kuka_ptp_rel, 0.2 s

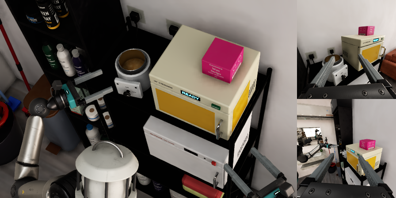R joints 33 50 2 116 -56 68 -24, 374 -117 327, 22 97 -7, 96 -23 -16, 80. L joints -29 41 61 112 111 -55 136, 359 435 205, 94 -33 -9, -32 -94 6, 77. Torso joints 480. Camera -64 -382 1445, 32 44 -84, 68 -72 -12

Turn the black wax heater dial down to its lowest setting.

R: PTP_REL {A1 0.04, A2 -0.02, A3 -0.05, A4 -0.04, A5 -0.02, A6 0.01, A7 -0.01}
L: PTP_REL {A1 -1.09, A2 -0.58, A3 -0.78, A4 2.25, A5 -4.81, A6 1.86, A7 -2.77}
